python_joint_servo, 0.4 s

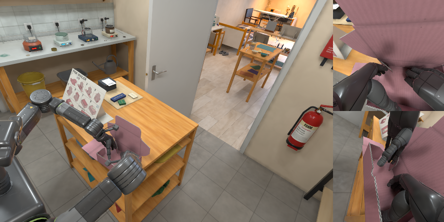R joints 128 11 -146 98 -22 8 145, 505 -7 867, 1 1 -100, 50 87 1, 71, tips 15 2 124, 21 88 125, 4 89 125, -13 89 122, -28 91 108. L joints 114 35 -109 109 82 -72 126, 487 86 919, -9 -46 -88, -68 -62 39, 96, tips 15 12 123, 21 -109 123, 4 -106 125, -13 -107 122, -28 -104 102. Torso joints 231. Base. Camera 98 -566 1807, 63 49 -60, 67 -73 11
right.servo_j([2.239, 0.195, -2.556, 1.711, -0.387, 0.142, 2.529])
right.gripper.move(0.071)
right.move_thumb(0.015, 0.002, 0.124)
right.move_index(0.021, 0.088, 0.125)
right.move_middle(0.004, 0.089, 0.125)
right.move_ring(-0.013, 0.089, 0.122)
right.move_little(-0.028, 0.091, 0.108)
left.servo_j([1.991, 0.605, -1.899, 1.906, 1.435, -1.259, 2.204])
left.gripper.move(0.096)
left.move_thumb(0.015, 0.012, 0.123)
left.move_index(0.021, -0.109, 0.123)
left.move_middle(0.004, -0.106, 0.125)
left.move_ring(-0.013, -0.107, 0.122)
left.move_little(-0.028, -0.104, 0.102)
torso.move(0.231)
base.move(0.000, 0.000, 0.000)

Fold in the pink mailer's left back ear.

right.servo_j([2.215, 0.207, -2.556, 1.718, -0.396, 0.119, 2.517])
right.gripper.move(0.069)
right.move_thumb(0.015, 0.005, 0.125)
right.move_middle(0.004, 0.088, 0.125)
left.servo_j([1.989, 0.523, -1.894, 1.865, 1.440, -1.292, 2.285])
left.move_index(0.022, -0.107, 0.124)
left.move_ring(-0.013, -0.107, 0.121)
